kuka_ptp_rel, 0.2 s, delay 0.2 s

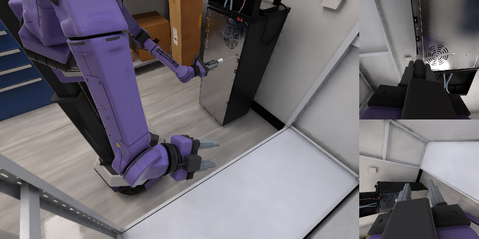R joints 145 25 -45 123 -100 76 57, 440 -444 898, 81 31 -50, -21 -64 -74, 47. L joints 20 26 123 81 -88 86 66, 596 240 746, 89 46 0, -44 85 28, 29. Torso joints 703. Base. Camera 354 -671 1312, 2 65 -76, 100 -6 -3

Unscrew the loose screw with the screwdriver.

L: PTP_REL {A1 0.01, A2 0.07, A3 -0.03, A4 0.15, A5 0.09, A6 0.01, A7 -22.27}
L: GRIP(19.7)
